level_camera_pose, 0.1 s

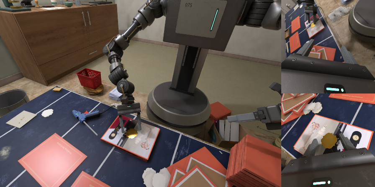R -29 530 405, 17 65 -74, -98 0 -22, 72. L 358 363 329, -67 65 37, 74 52 43, 88. Camera 572, 2 61 79, 100 -3 0
R493632351517565426402500478072 L589591332433565537574552543088

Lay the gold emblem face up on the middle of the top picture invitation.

R492626354517565426402500478072 L589591332433565536574552543088
